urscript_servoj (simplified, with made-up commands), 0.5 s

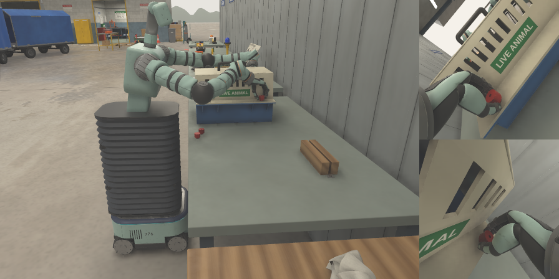R joints 65 55 -43 105 64 -76 66, 624 -150 146, 23 7 -97, 93 28 24, 21, tips 12 23 104, 18 56 106, 4 58 106. L joints 82 38 -34 35 149 -121 -46, 631 184 145, -4 -24 -97, 19 95 -24, 20, tips 14 -22 104, 19 -56 106, 3 -53 105. Torso joints 182. Base. Camera 284 -1614 507, 5 93 -37, 100 -6 -2
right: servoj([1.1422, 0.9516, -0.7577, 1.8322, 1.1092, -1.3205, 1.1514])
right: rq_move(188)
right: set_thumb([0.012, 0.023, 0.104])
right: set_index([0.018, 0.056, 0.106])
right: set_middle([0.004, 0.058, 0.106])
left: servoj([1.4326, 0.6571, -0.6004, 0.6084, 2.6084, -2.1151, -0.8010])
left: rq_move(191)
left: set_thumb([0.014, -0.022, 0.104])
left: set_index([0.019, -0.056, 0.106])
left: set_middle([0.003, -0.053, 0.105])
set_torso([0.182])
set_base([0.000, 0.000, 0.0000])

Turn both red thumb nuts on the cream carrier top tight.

right: servoj([1.1415, 0.9767, -0.7491, 1.8097, 1.1790, -1.2322, 0.9907])
right: rq_move(176)
right: set_thumb([0.012, 0.021, 0.104])
right: set_index([0.017, 0.059, 0.106])
right: set_middle([0.003, 0.060, 0.106])
left: servoj([1.3488, 0.7021, -0.5325, 0.7850, 2.5019, -1.9932, -0.7161])
left: rq_move(179)
left: set_thumb([0.014, -0.019, 0.104])
left: set_index([0.019, -0.059, 0.106])
left: set_middle([0.003, -0.055, 0.105])
set_base([0.000, 0.000, 0.0003])
